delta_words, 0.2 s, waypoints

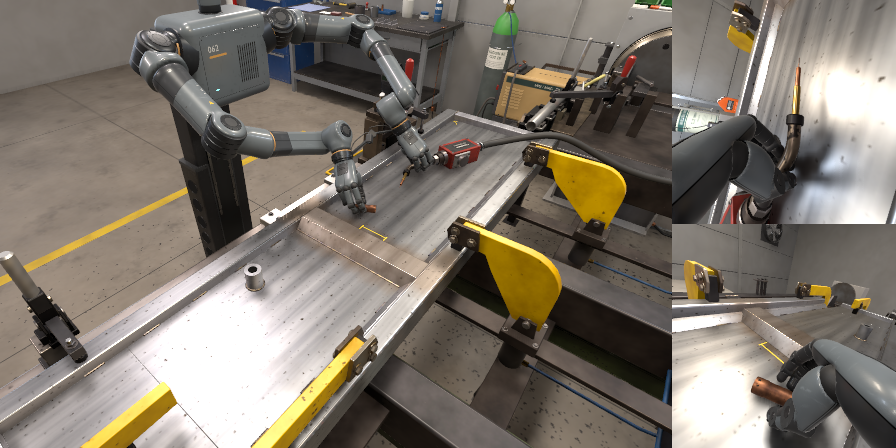R 81 674 933, 40 90 -18, -20 -11 -97, 35, tips 17 21 124, 26 72 125, 6 72 125, -13 40 66. L 282 670 1147, 38 89 26, -45 -7 89, 2, tips 17 -35 123, 24 -52 124, 6 -56 125, -14 -58 120. Camera 787, 0 63 78, 100 -1 0

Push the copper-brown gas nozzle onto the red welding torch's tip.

R left 1 down 2 near 1 tipaway 0 close 5t499504500i500496500m500496500r500500500 L left 1 up 2 near 1 tipaway 0 close 2t501484494i500502499m500512494r500505498
